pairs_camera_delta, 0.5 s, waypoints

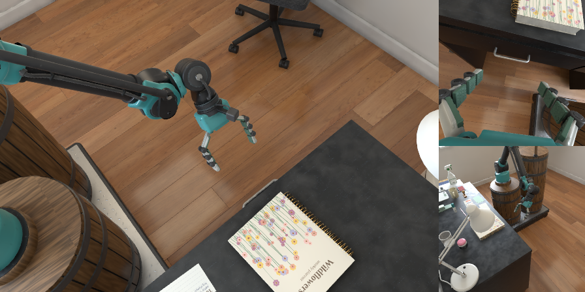R 44 26 987, 43 77 47, -78 58 -24, 116. Camera 1004, -9 -48 -87

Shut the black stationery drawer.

done
